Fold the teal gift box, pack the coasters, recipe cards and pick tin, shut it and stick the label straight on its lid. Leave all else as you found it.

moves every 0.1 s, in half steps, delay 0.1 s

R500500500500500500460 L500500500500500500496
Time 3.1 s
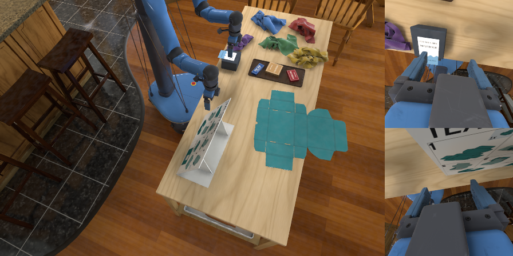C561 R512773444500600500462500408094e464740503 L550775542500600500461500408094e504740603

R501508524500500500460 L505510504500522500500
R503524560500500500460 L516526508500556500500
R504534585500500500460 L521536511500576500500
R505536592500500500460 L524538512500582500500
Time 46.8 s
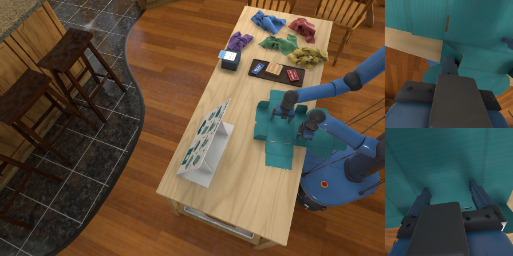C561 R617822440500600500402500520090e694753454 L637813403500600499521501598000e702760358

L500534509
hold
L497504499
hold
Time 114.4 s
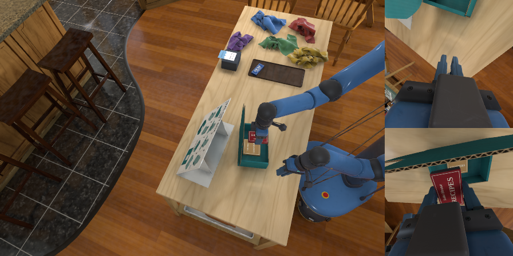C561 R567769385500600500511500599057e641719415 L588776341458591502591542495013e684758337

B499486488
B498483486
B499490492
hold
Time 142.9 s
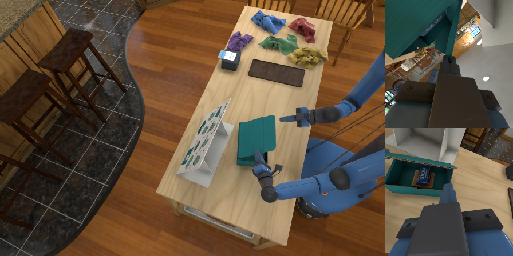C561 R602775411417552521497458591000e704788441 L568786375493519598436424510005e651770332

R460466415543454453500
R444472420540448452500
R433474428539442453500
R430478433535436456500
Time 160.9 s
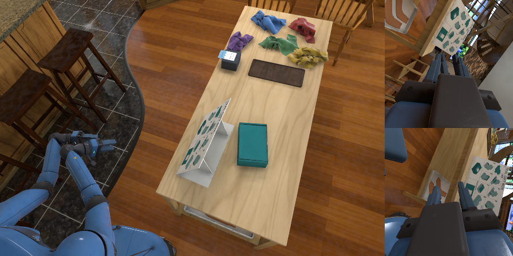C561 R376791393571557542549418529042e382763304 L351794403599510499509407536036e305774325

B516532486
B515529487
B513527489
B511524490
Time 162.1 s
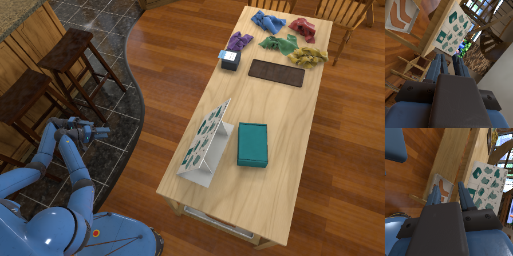C561 R365792411574557536551418525042e364763322 L341794422599510492512407536036e289774349

B504502498
B505503497
B507505496
B509506496
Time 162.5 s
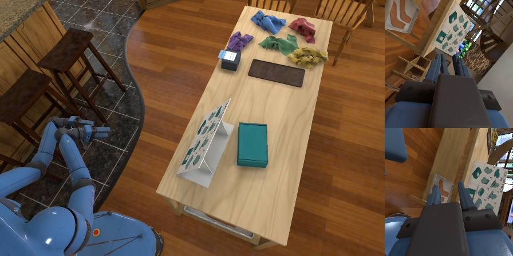C561 R366791412574557536551418525042e364763323 L342794424599510491513407535036e289774350

B511507495
B512508493
B513509492
B515510492
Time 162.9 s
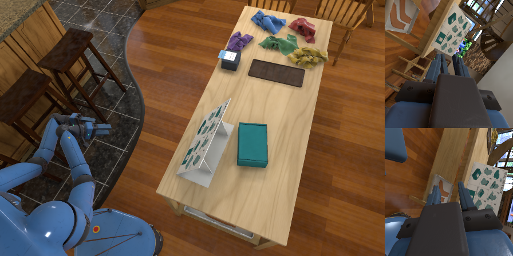C561 R367791417575557535552418524042e363763328 L342794429599510490513407535036e289774356

B517511491
B518512490
B519513489
B521514488
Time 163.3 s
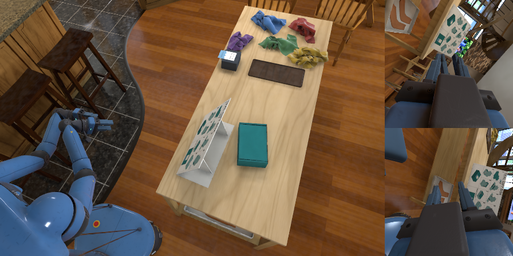C561 R368791423575557533552418523042e362763335 L344794436599510487514407535036e289774366

B523514487
B524515487
B525516486
B526517485
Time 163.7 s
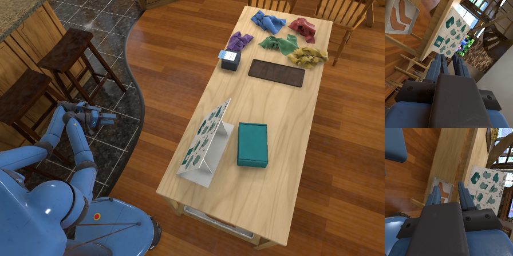C561 R371791434577557530553418521042e362763346 L348794448598510483515407534036e290774379

B528518485
B529519484
B530520483
B531520483
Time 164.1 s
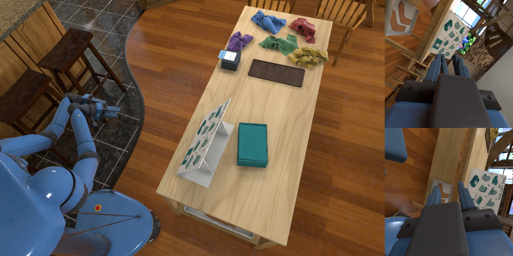C561 R375791446578557526554418518042e362763358 L353794461597510478517407533036e291774395

B532521483
B533521482
B534522481
B535522480
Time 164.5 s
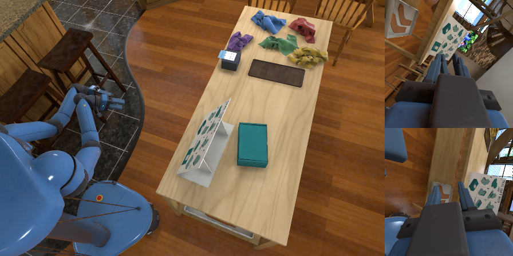C561 R380791460579557522555418515042e362763373 L359794476596510473519407532036e294774414

B536523480
B537523480
B537524480
B537524479
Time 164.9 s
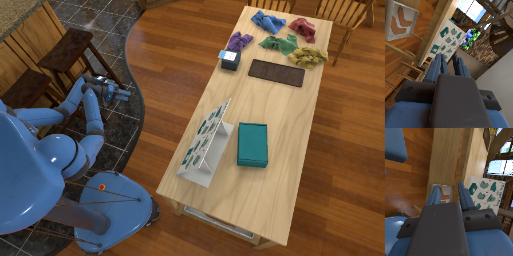C561 R387791476580557517556418512042e364763390 L367794493594510467521407531036e298774434

B538525479
B539525479
B539525479
B539525478
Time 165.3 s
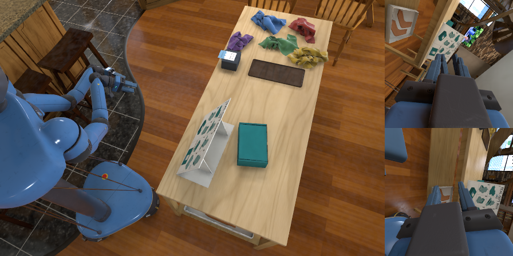C561 R396791491581557512556418508042e367763407 L376794510592510461523407530036e304774456

B539525478
B540525478
B540525478
B540525478
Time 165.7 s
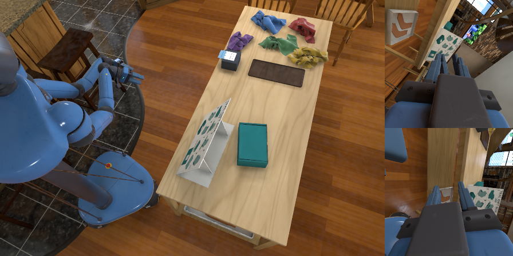C561 R405791507582557506557418504042e371763425 L387794526589510455525407528036e311774477

B539525478
B539525478
B539525479
B539525479
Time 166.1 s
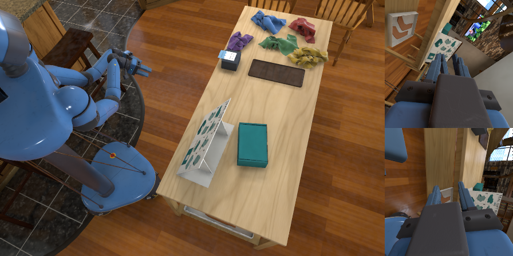C561 R416792522582557500557418501042e376763442 L399794543586510449527407527036e321774499

B539525479
B538525479
B538524479
B537524479
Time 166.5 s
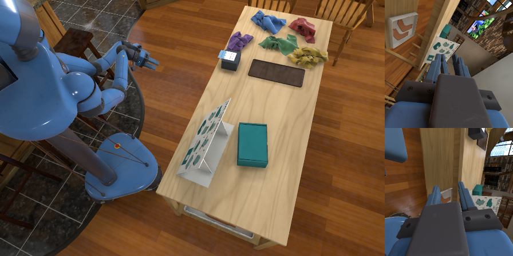C561 R427792536582557495557418497042e382763459 L412794558582510444528407525036e330774519

B537523480
B536523480
B535522481
B533522481
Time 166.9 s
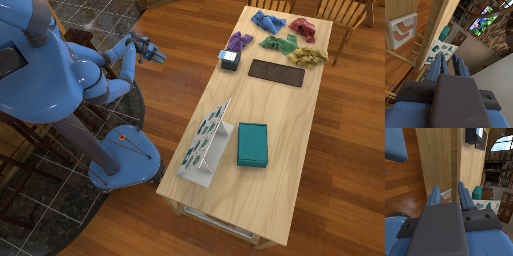C561 R439791548582557490557418493042e389763474 L425794571579510439530407523036e341774538

B533521482
B532521482
B531520483
B530520483
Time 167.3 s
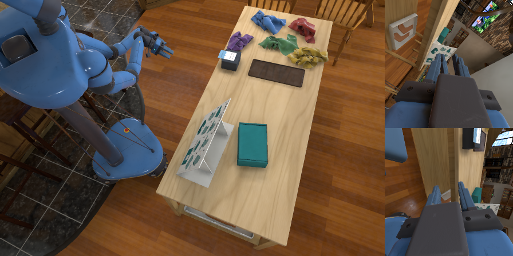C561 R450791559581557485556418490042e396763488 L437794583575510435531407521036e352774554

B529519484
B528518485
B526517486
B525516486
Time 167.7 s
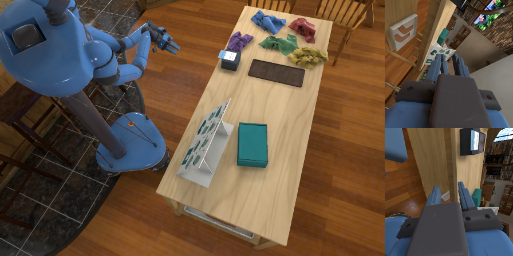C561 R460792567580557482556418488042e403763500 L448794591572510431532407520036e362774568

B524515486
B522514487
B521514489
B519513490
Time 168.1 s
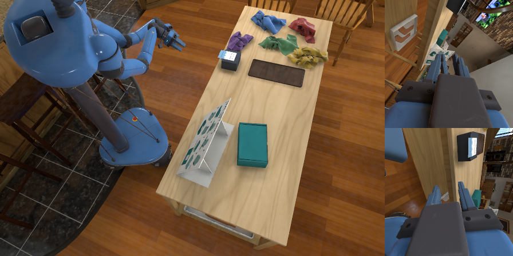C561 R469792574579557478555418485042e409763509 L458794599569510428533407518036e371774578

B518512490
B516511490
B515510492
B514509493
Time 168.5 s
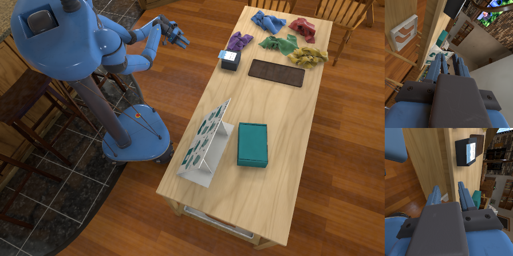C561 R476792579579557476555418484042e414763516 L466794604567510426533407517036e378774587

B512508493
B510507494
B508505495
B507504496
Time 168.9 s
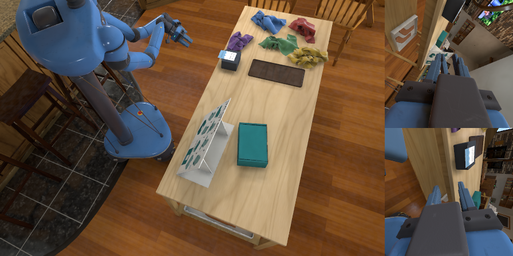C561 R481792583578557474554418482042e418763520 L472794608565510425534407517036e383774592

B505503497
B504502499
hold
hold
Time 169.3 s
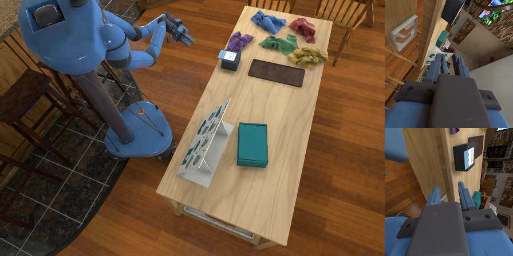C561 R483792584578557473554418482042e419763522 L474794610564510424534407516036e385774594

hold
hold
B505500500
B512499500
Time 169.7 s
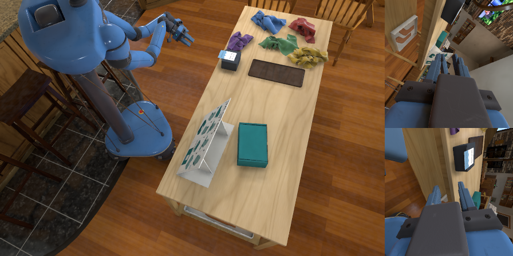C561 R483791584578557473554418482042e419763522 L474794610564510424534407516036e386774594

B520499499
B526499499
B528499499
B527498499
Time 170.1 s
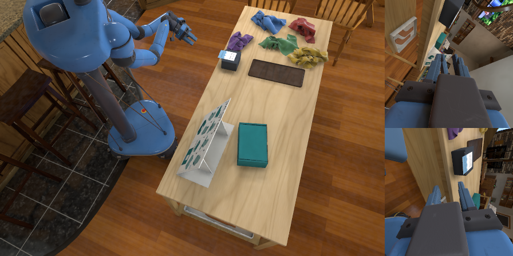C561 R490791587578557473554418482042e426763526 L481794613564510424534407516036e393774597

B522498499
B515499499
B506500500
hold
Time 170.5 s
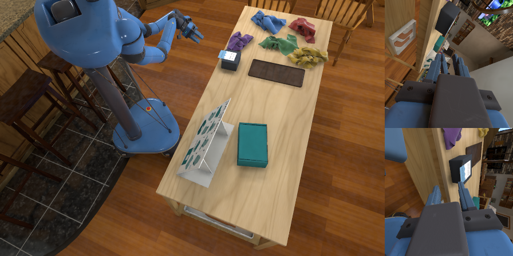C561 R500792592577557473554418482042e435763530 L491794617564510424534407516036e402774602

hold
hold
hold
hold
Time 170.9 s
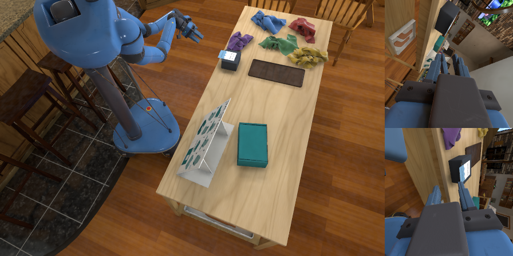C561 R499791592578557473554418481042e435763530 L490794617564510424534407516036e402774602

R532504477
R561506453
R572508441
R573506444
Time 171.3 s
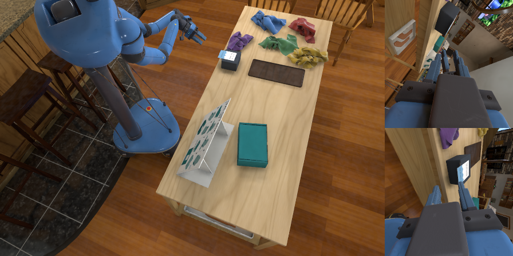C561 R506792587578557473554418482042e438766526 L491794617564510424534407516036e402774602

R573506446
R566506448
R541504469
R513500489
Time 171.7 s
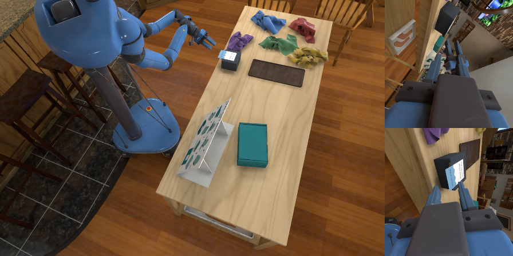C561 R522794575577557473554418481042e444770518 L491794617564510424534407516036e402774602

hold
hold
hold
hold
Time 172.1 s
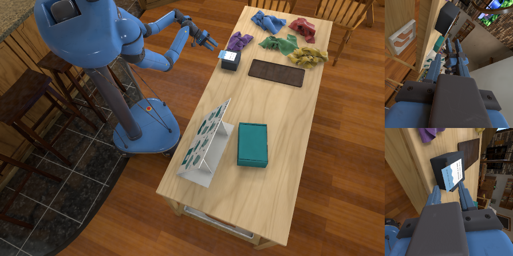C561 R524794574578557473554418482042e444771518 L491794617564510424534407516036e402774602

hold
R498500501
hold
hold
hold
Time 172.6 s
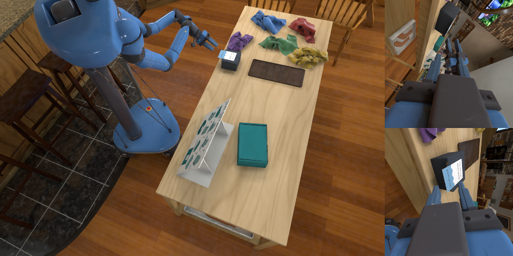C561 R524794574578557473554418482042e444771518 L491794617564510424534407516036e402774602

R517524488491502477500
R532546479486504457500
R536542480489502469500
R535524484
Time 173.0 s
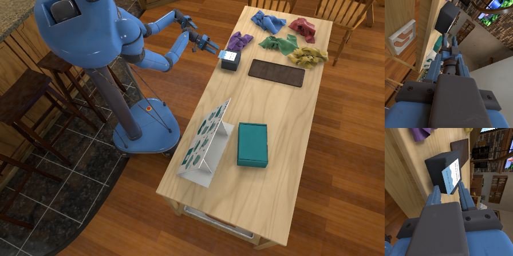C561 R528800571586540468537408486042e443771517 L491794617564510424534407516036e402774602

R534516486
R532512487500498500460
R520506493500498500460
R507502498500500500460
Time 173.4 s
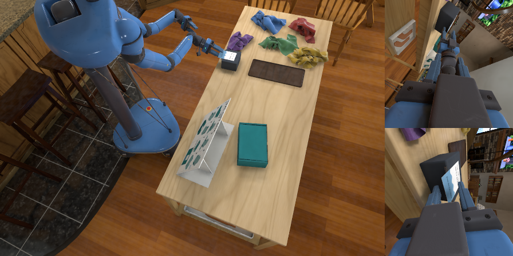C561 R535804568587538469535407487039e446770517 L491794617564510424534407516036e402774602

R500500500500500500468
hold
hold
hold
